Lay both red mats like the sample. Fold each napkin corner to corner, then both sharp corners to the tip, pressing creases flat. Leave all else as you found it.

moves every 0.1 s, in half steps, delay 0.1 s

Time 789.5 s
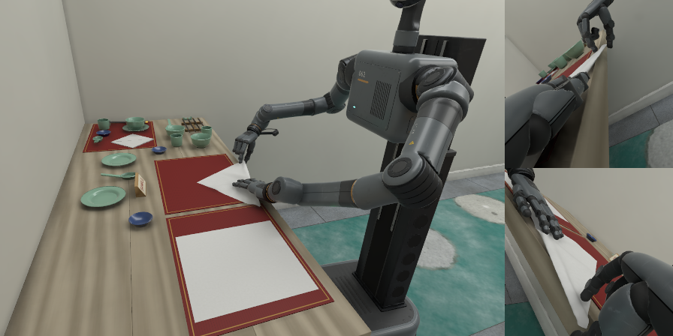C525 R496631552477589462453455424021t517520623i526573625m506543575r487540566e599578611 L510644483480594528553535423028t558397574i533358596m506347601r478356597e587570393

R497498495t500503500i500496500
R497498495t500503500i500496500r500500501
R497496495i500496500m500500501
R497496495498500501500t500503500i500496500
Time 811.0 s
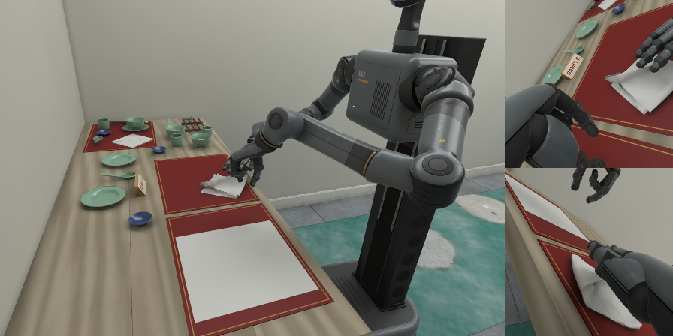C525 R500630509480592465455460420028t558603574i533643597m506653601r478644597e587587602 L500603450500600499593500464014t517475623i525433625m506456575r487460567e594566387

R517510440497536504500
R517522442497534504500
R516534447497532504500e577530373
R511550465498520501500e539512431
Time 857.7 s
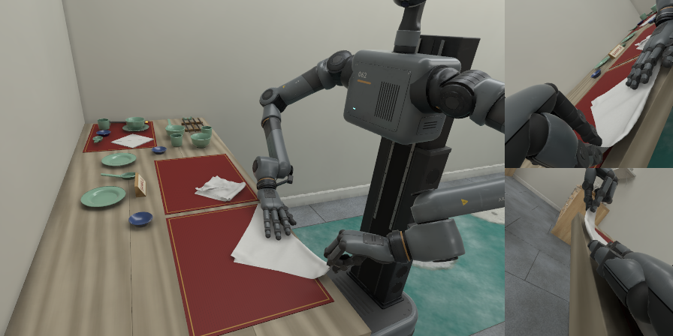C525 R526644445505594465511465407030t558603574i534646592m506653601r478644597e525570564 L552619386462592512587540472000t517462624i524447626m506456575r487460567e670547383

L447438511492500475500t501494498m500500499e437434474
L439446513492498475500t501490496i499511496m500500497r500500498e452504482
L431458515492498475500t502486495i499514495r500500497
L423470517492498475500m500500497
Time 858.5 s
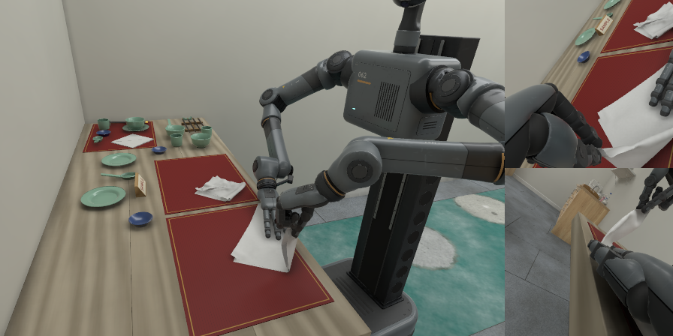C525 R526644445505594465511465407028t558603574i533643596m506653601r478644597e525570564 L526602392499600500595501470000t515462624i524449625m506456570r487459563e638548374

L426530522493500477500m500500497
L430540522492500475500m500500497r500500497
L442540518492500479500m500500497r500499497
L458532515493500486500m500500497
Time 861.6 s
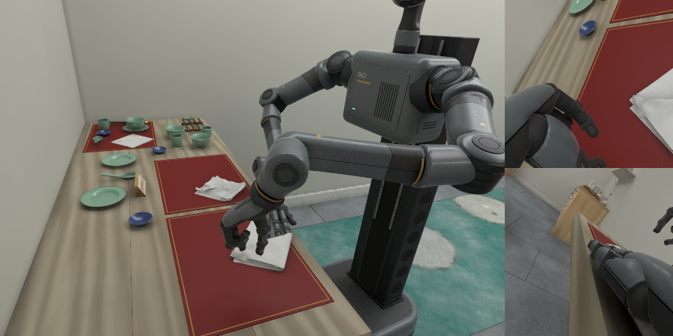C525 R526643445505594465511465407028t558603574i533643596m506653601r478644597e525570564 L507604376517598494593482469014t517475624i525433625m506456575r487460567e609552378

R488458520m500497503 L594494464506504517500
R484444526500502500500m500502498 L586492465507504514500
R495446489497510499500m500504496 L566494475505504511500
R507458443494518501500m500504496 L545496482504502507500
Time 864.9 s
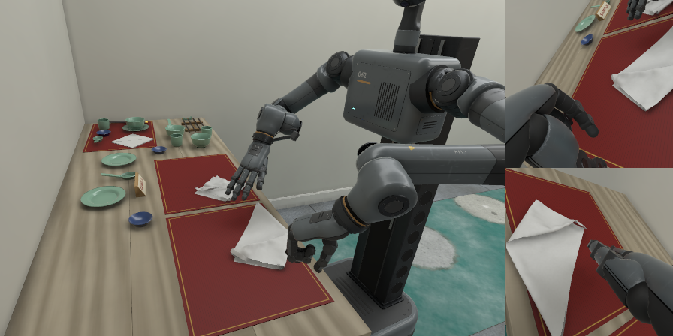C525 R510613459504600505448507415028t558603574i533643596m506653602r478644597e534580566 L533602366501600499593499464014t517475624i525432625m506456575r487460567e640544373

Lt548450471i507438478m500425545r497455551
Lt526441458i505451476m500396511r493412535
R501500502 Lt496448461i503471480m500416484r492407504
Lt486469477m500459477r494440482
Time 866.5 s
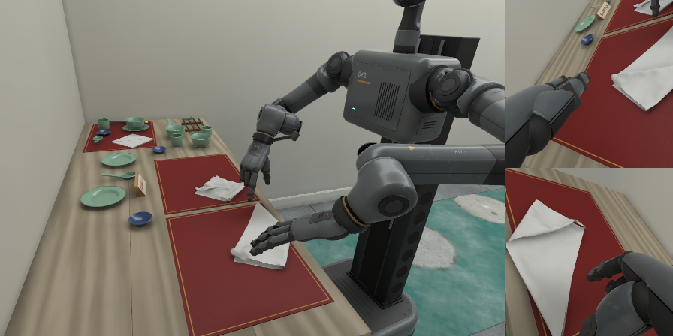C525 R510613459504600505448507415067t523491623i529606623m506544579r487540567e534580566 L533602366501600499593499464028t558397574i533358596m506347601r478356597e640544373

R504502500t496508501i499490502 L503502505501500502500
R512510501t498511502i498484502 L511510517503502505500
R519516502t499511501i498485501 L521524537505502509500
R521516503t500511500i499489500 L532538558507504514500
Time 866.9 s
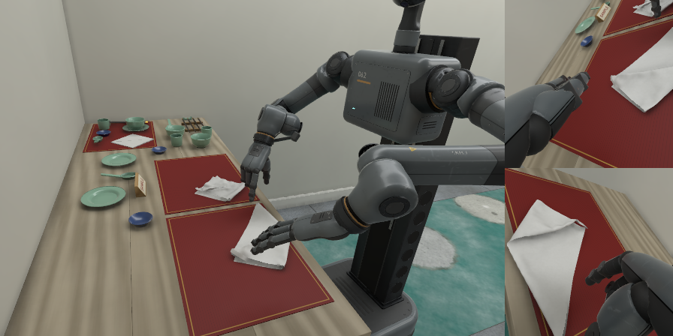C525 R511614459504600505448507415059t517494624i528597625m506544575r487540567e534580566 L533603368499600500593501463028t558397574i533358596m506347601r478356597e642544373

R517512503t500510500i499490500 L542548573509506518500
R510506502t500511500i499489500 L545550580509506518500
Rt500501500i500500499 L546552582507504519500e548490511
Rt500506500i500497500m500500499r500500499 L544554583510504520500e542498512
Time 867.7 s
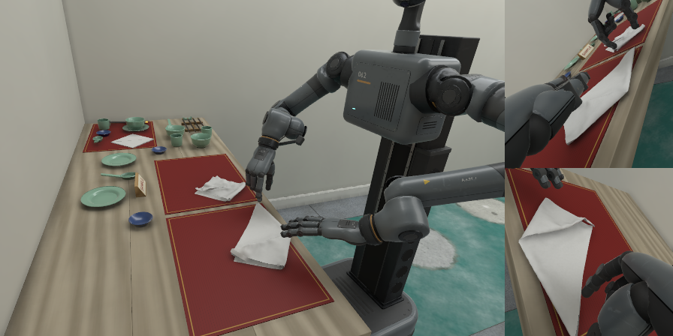C525 R514616460504600505448506415034t517511624i526578625m506544574r487541567e536582567 L550625400473596512586530458028t558397574i533358596m506347601r478356597e661545379

Rt500503500r500499500 L507532514
Rt500501500i500498500 L500516504
Rt500504499i500494499m500500498r500500499
Rt499500500i500499500m500500499r500501500
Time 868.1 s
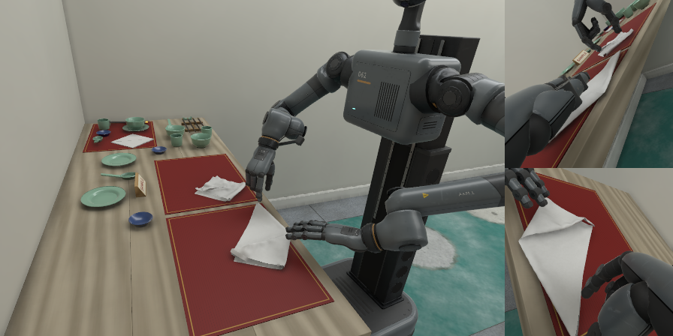C525 R514616460504600505448507415031t517513624i526577625m506544575r487540567e536582567 L552632406469594515584534458028t558397574i533358596m506347601r478356597e663551381

Rt499501500i500502500r500500501
R500506500m500500501r500500501 L500504500500502500500
R503516501t500501500 L499518498500504500500
R503532501 L496534497500506500500
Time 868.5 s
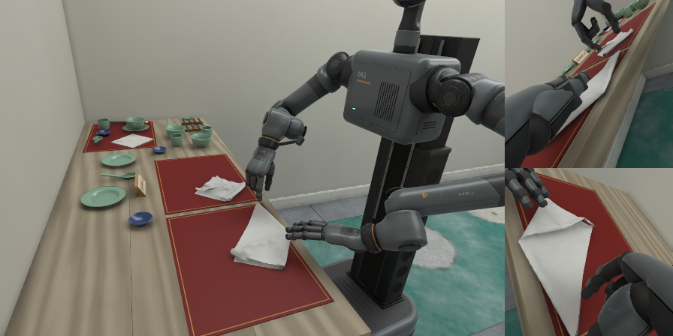C525 R514617460504600505448506415029t516515624i526577625m506544574r487540567e536582567 L552632406470594515584534457028t558397574i533358596m506347601r478356597e663552381

R504546500 L494548496500506500500
R505548502 L493550499500506500500
R503536501 L497538499
R504520503 L499522498500504500500
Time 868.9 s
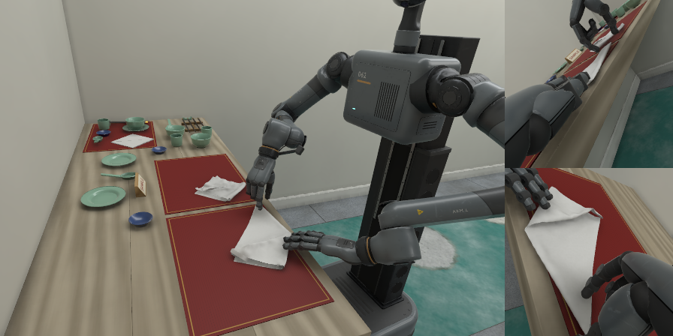C525 R515625460504600505448507415029t516515624i526577625m506544575r487540567e539584568 L551641405470594516582534454028t558397574i533358596m506347601r478356597e662562384

R508508507 L498510496500506500500
R517504512 L497504495499512498500
R524504517 L492502493499518498500
R527506522497500504500 L487502493499522498500m500502502
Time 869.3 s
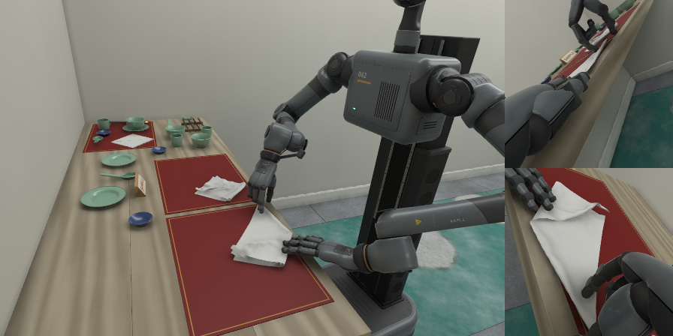C525 R517628461504600505448506415029t516515624i526578625m506544575r487540567e541585569 L551644405471594518579534449029t558397574i533358596m506346600r478355596e660566386

R532512524485500510500 L487500493499522498500m500502503
R535516525476500514500e557508559 L488500495499522498500
R539518523474500515500i500498500e566508559 L488500495499522498500m500503503
R534516519474500515500e573510550 L488502495499520498500m500503503
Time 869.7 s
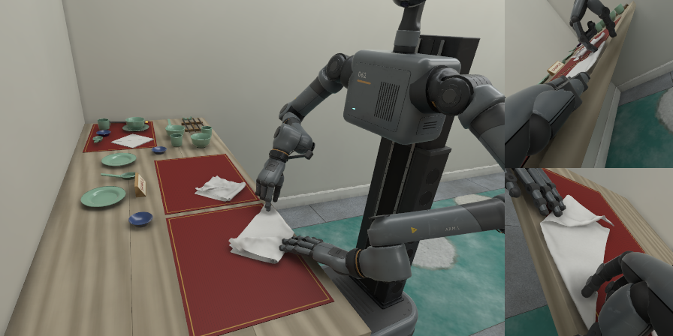C525 R523629465497600494447493415030t517515624i526579625m506544575r487540567e549587579 L548644403474594522570534437029t558397574i533358596m506346600r478355596e655570386

R527514513473500518500e577510541 L491502496499516498500
R518512509473500518500t500503500i499496500e582512533 L495502496499510498500
R509506504472500519500t501504500m500500499r500500499e588518518 Lm500503503
R502504499472500519500t500501500i500499500m500501500
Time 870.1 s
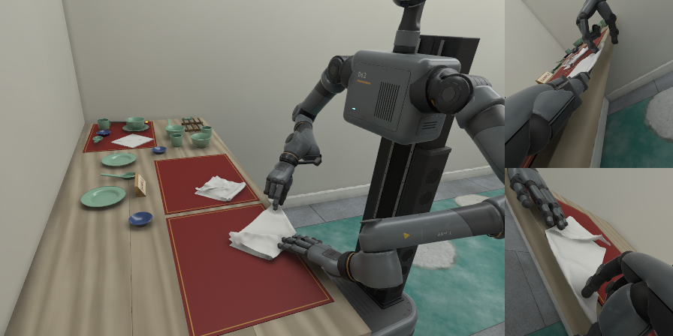C525 R528631467485595474449470419028t517516624i526578625m506544575r487540567e565589588 L546644402477594525562534429028t558397574i533358596m506346600r478356597e650572385

R500502496474500515500i500499500m500500501
R498502496481500512500t500504499i500496499m500500499 Lm500503504
R497502495t500501500i500498500m500499500
R497498495t500504500i500496500
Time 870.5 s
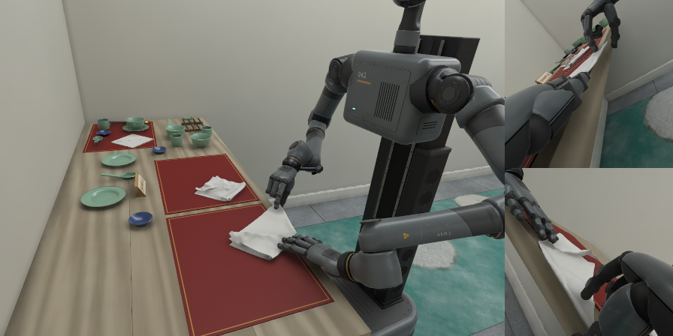C525 R528631466475587457454450427025t517518623i526574625m506544575r487540566e582593588 L546644402477594525562534429028t558397574i533358596m506347600r478356597e649572385

R495498496t500504500i500496500m500500501
R497498495t500509500
R497496495t500504500i500496500
R497494495t500507500i499492500
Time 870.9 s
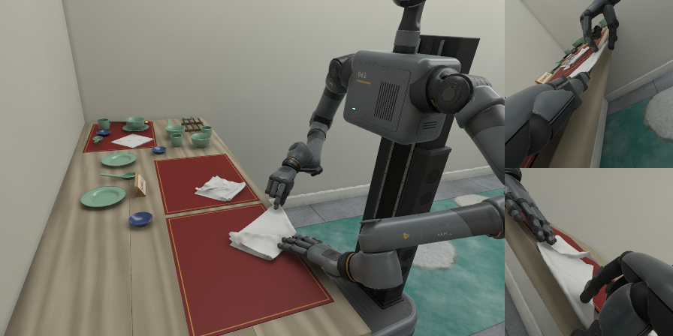C525 R527631465474586456454449427017t517523623i526570625m506544575r487540566e582594587 L546644402477594525562534429028t558397574i533358596m506347601r478356597e649572385

R497492495t500503500i500496500 Lm500504504
R497490495t500503500i500496500
R498488496t500503500i500496500
R497488495t500503500 L500502500499500498500
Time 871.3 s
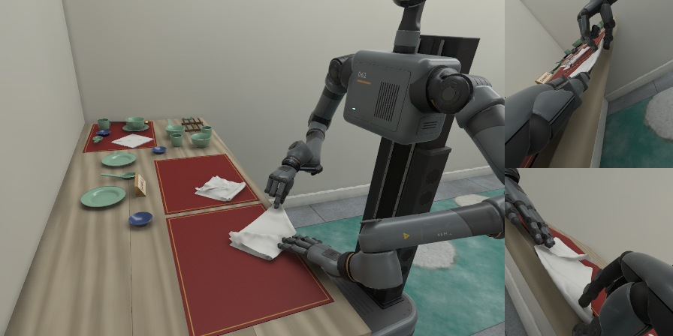C525 R527629464474586456454449427009t517529623i525564625m506544575r487540566e580594586 L546644402477594525562534429028t558397574i533358596m506347601r478356597e649572385

R497490495t500504500i500496500
R497494495t500504500i500496500
R498498496t500504500i500496500 Lm500504505
Rt500504500i500495500
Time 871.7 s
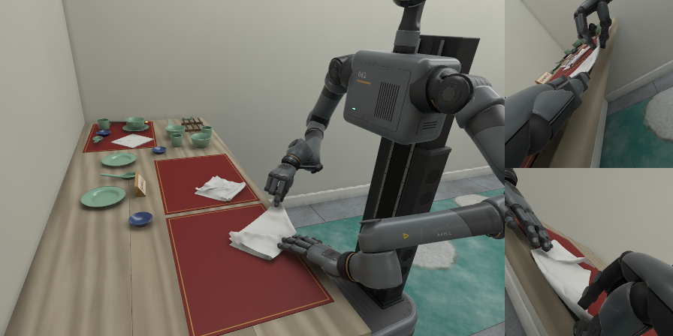C525 R526627463474586456454449427002t517533623i525559625m506544575r487540566e578594586 L546644402477594526562535429028t558397574i533358596m506347601r478356597e649572385

R499500498t500504500i500495500
R496492497502500499500t500504500i500495500
R495480496504500495500t500504500i500495500
R490462489512500492500t500504500i500495499
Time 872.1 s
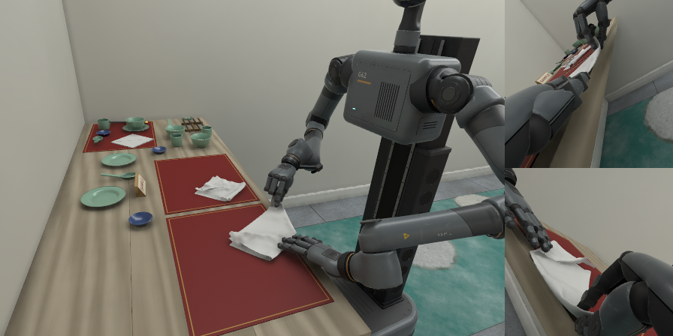C525 R526626463474586457454450427000t517537624i524554625m506544575r487540566e577594586 L546644402477594526561535429028t558397574i533358596m506347602r478356597e649572385

R485444483519500488500t500505500i500494498
R479436477522500486500t500506499 Lm500503504
R475436468524500486500t500506499i500496499
R470442459524500486500t501506498i500494498m500500499e392472434
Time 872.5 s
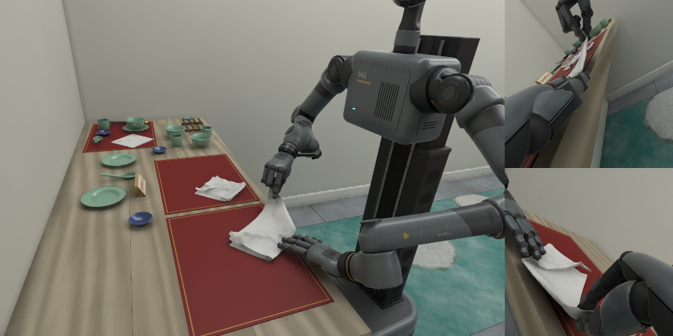C525 R523616460481593467451462422000t516539624i524552625m506544575r487540566e558590583 L546644402477594526562535429028t558397574i533358596m506347602r478356597e649572385

R467450452523500484500t501510496i499490496m500500497r500500498 Lm500504504
R462460447523500484500t502514495i499486494r500500497 Lm500504503
R459470442522500486500i499487495m500500497 Lm500503502
R457482437522500486500t502513496m500500497r500500497
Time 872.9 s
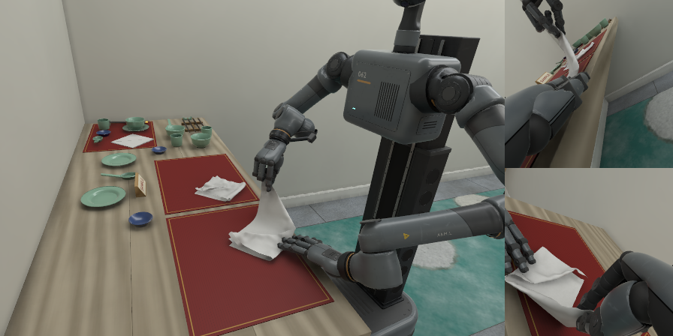C525 R517606450491598485448483416000t516539624i524552625m506544573r487541565e538584566 L546644402477594526561535429028t558397574i533358596m506347602r478356597e649572385

R457494434521500485500m500500497r500500497 Lm500503503
R457504434521500485500m500500497 L502502499
R458514436520500487500m500500497r500500497
R460526439520500487500m500500497
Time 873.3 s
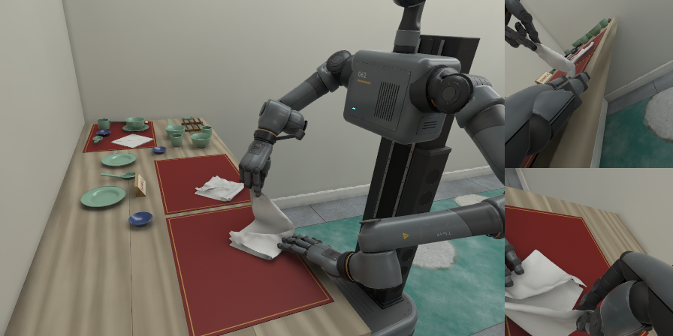C525 R508604437502600502447503415000t516539624i524551625m506544569r487541561e527578545 L546644402477594526562534429028t558397574i533358596m506347601r478356597e649572385

R463536445520500487500m500500497r500501497 Lm500503504
R469538453517500489500m500500497
R477532464514500493500r500501498
R486522480509500495500m500501498r500501499
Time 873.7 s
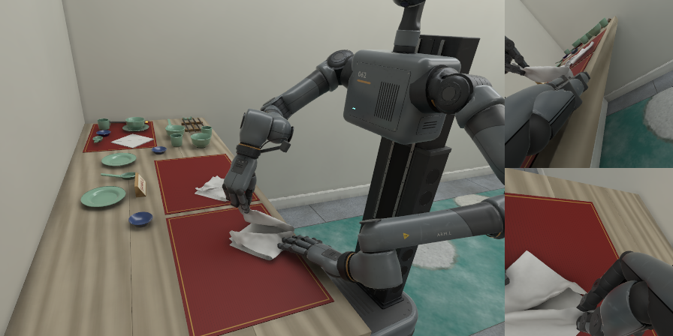C525 R501611425512598518449521417000t516540624i524552625m506544566r487541558e525571525 L546644402477594525562534429028t558397574i533358596m506347601r478356597e649572385

Rr500501499 L501502502
R498504501 Lm500504504
hold
Lm500504504
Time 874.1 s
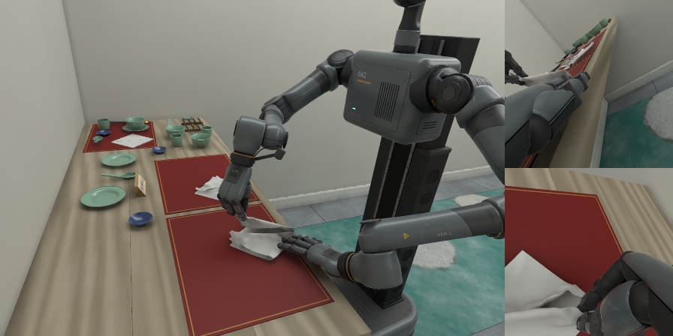C525 R499613423514597522449526418000t516540624i524552625m506545564r486542557e526569520 L546644402477594526562534429028t558397574i533358596m506347601r478356597e649572385

hold
hold
R499500498
hold
hold
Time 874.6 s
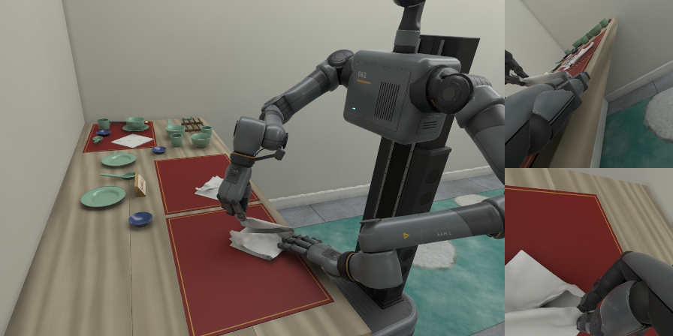C525 R499614423514597522449526418000t516540624i524552625m506545564r486543557e526569520 L546644402477594526562535429028t558397574i533358596m506347601r478356597e649572385

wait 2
Rt502510497i499490496m500500501r500500501
Rt501499499i500501499m500499505r500499504
Rt501489499i501513500m500501507r500498508 Lm500503505
Rt501486500i501515500m500499509r500500507
Rt501486500i502515500m500500507r500500506
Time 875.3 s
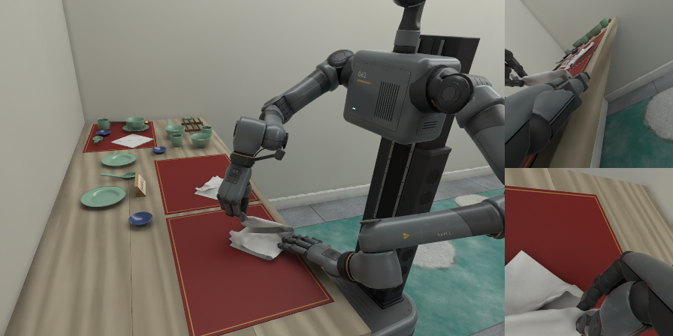C525 R499614423513597522449526418000t517535623i524557625m506545569r487541562e526569520 L546644402477594526562535429028t558397574i533358596m506347601r478356597e649572385

Rt500493500i501507500r500499503 Lm500503504
Ri500502500m500500502 Lm500504504
hold
R495494496 Lm500503503
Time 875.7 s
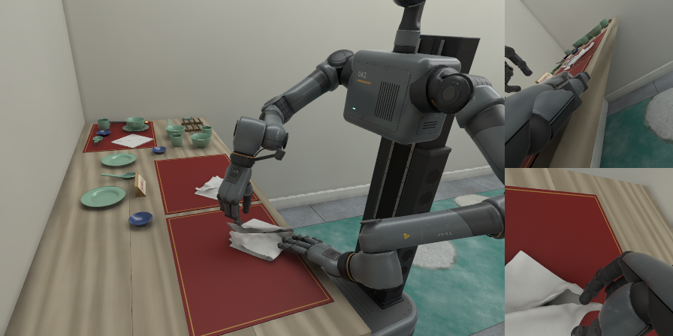C525 R499614423513597522449526418014t517525623i525568625m506544575r487540567e526569520 L546644402476594526561535429028t558397574i533358596m506347602r478356597e649572386

R487486488 Lm500504504
R469478496 L500506500m500504503
R444472513 Lm500504502
R435474540498500501500 Lm500503502
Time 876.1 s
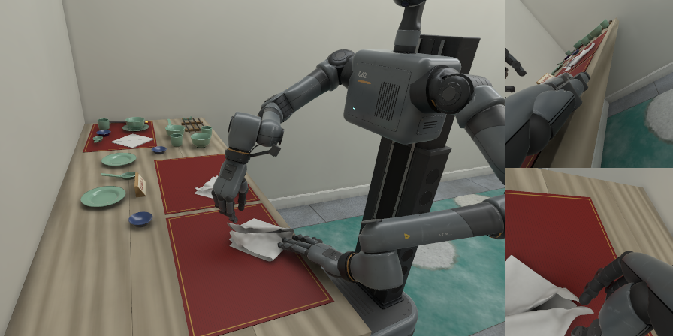C525 R495610422513597522449526418014t517525623i525568625m506544575r487540567e525566518 L546643402476593526561536429027t558397574i533358596m506348603r478356597e649572386

R441476564495498503500 Lm500502499
R469482581491496505500e483514590 Lm500501500
R507484589486496507500
R536486592484496508500 L502492499m500504504
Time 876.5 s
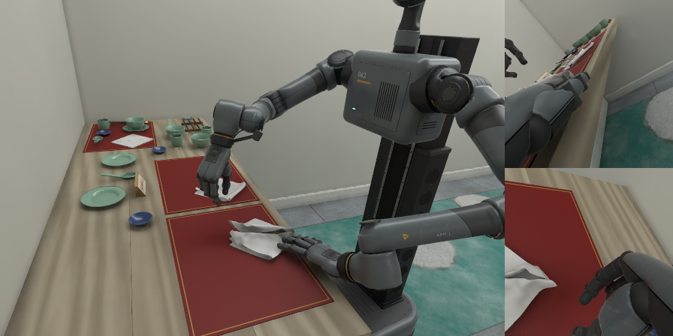C525 R485605436510598517450520416014t517525623i525568625m506544575r487540567e521566529 L546644402477594526561535429028t558397574i533358596m506347600r478356597e649572386

R545488594485496510500 L503480496m500504504
R546490591485494510500 L503468483m500503504
R545490585486494507500 L504460464m500500501e505470484
R537492569489496505500 L501452475500494500500m500499500
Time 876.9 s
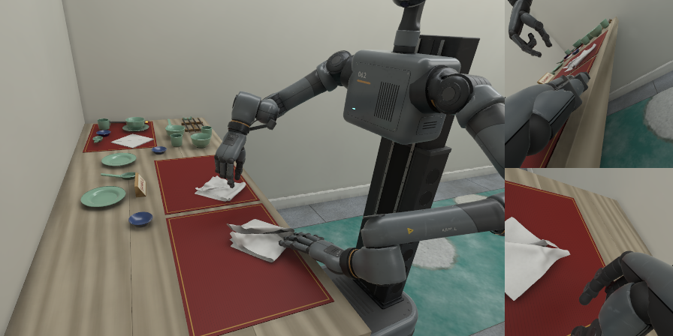C525 R493603455502600505452505412014t517525623i525568625m506544575r487540566e525573557 L547639400477594525562534429026t558397574i533358596m506351604r478356597e650570384

R526496547493498504500 L493444504501486502500m500498498
R513498525496498502500 L485458532501476502500m500498498
L480482548502470504500m500498498
L479500551502468504500m500498499
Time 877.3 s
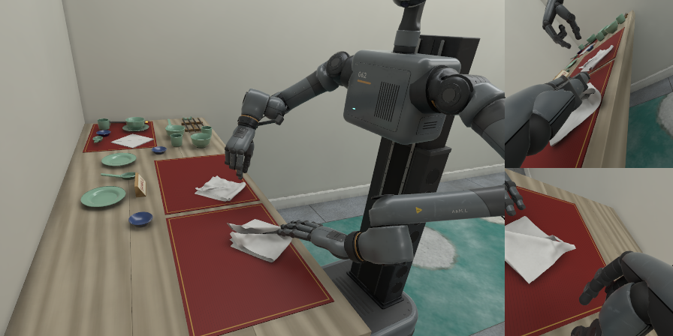C525 R498602464500600500454500411014t517525623i525568625m506544575r487540566e531575571 L545630402473594522570534438027t558397574i533358596m506349602r478356597e654563382

L481506546502470504500
R500500500 L482504543500472504500
L483502542500476504500
L484500544503482505500
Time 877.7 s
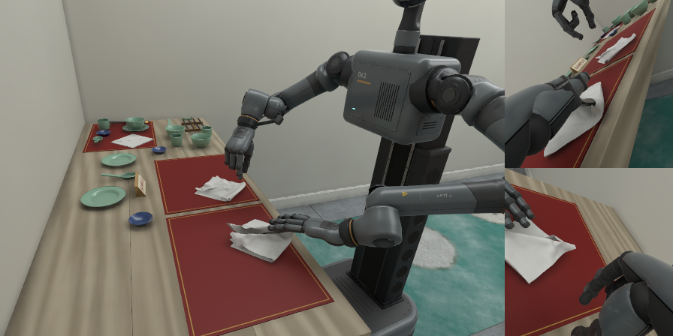C525 R498602464500600500454500411014t517525623i525568625m506544575r487540566e531575571 L540631411467593516581536455028t558397574i533358596m506347601r478356597e656559381

L487502540502482504500
L485504537500478504500
L480506544500470504500
L477506552500464504500
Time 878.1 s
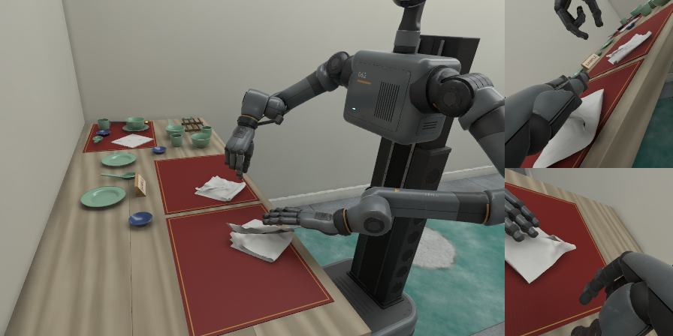C525 R498602464500600500454500411014t517525623i525568625m506544575r487540566e531575571 L537631420462592512586539468028t558397574i533358596m506347602r478356597e661577393

L477506557500462504500
L476510555500464504500
L476524555500466504500
R500500500 L481538546499474503500e483526630
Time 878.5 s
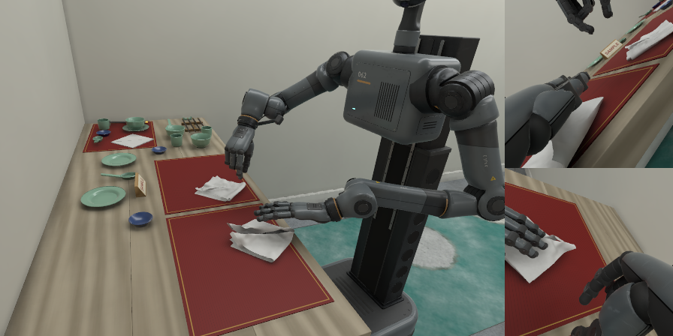C525 R498602464500600500454500411014t517525623i525568625m506544575r487540566e531575571 L531633431458591503590542494028t558397574i533358596m506347602r478356597e662599428

R500500500 L490554525499486503500e489508562
L496558511e494502514
L501546502e496502497
Le498500492
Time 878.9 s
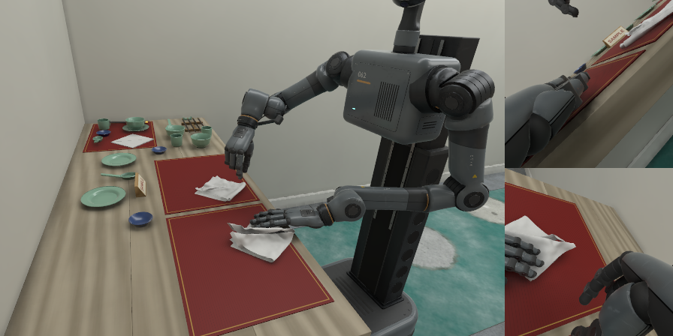C525 R498602464500600500454500411014t517525623i525568625m506544575r487540566e531575571 L529644436457590498590543502028t558397574i533358596m506347602r478356597e659602445

L500492500
L499466498
L500444496500498500500
L504440478499496498500
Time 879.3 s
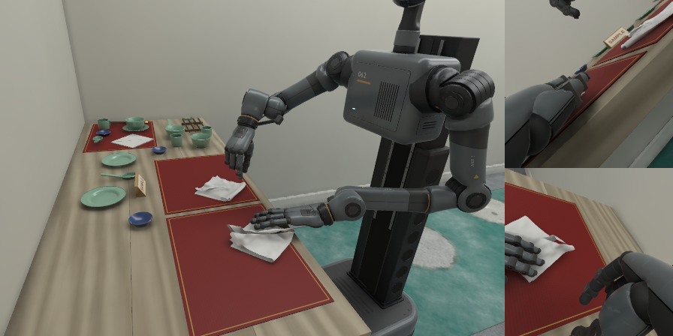C525 R498602464500600500454500411014t517525623i525568625m506544575r487540566e531575571 L529641436456590498590544502028t558397574i533358596m506347602r478356597e660602444

L509456446499492498500
L511476420500486500500
L513490410501484502500
L510496423500486500500
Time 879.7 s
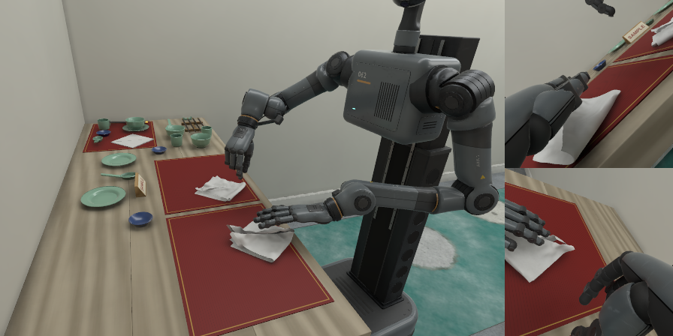C525 R498602464500600500454500411014t517525623i525568625m506544575r487540566e531575571 L531633423457590495590543509028t558397574i533358596m506347602r478356597e661601439

L508498444500490500500
L504498469
L503500487
hold
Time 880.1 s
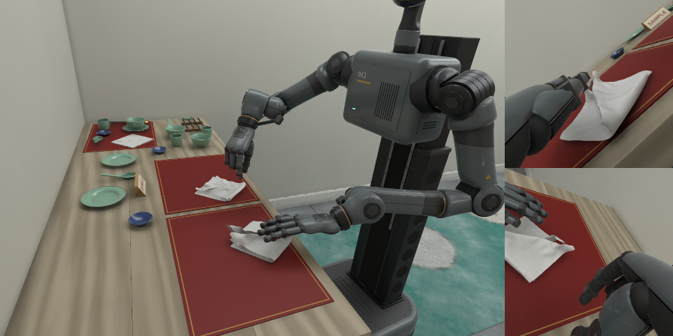C525 R498602464500600500454500411014t517525623i525568625m506544575r487540566e531575571 L533632412457590493589543514028t558397574i533358596m506347602r478356597e662601436

hold
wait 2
L490492503
L479484506
L459484525500506500500
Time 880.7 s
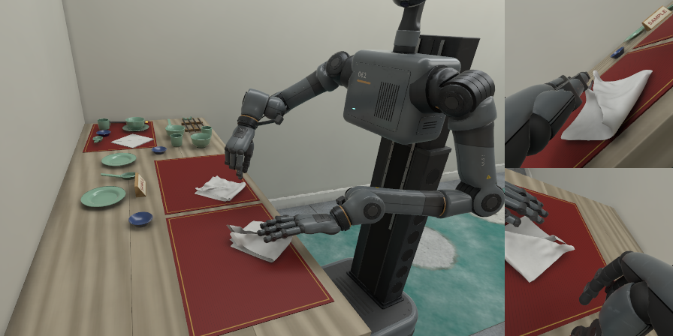C525 R498602464500600500454500411014t517525623i525568625m506544575r487540566e531575571 L532632412457590492589544514028t558397574i533358596m506347602r478356597e662601435

L446494543500510500500
L446512548500512500500
L455530539500510500500
L472544516
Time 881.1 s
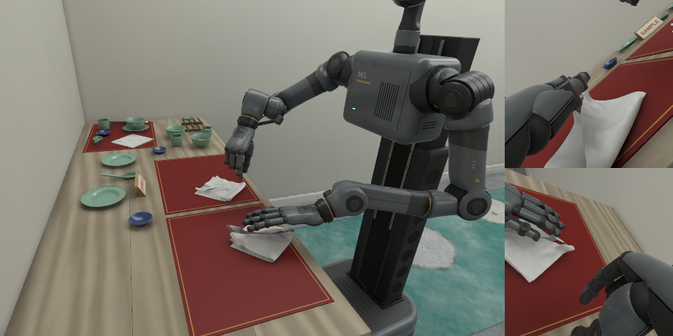C525 R498602464500600500454500411014t517525623i525568625m506544575r487540566e531575571 L522631420457590495590543509028t558397574i533358596m506347602r478356597e652603434

L487548497
L495548489
L495544489
L496534493
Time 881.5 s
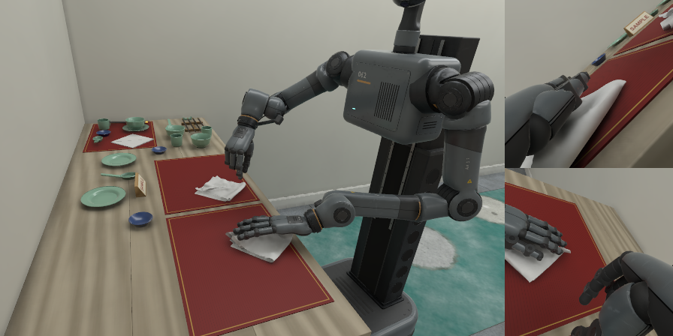C525 R498602464500600500454500411014t517525623i525568625m506544575r487540566e531575571 L518641421457590496590543507028t558397574i533358596m506347602r478356597e648604435

L499526494
L501514488
L503504479500498500500
L504500460500494500500
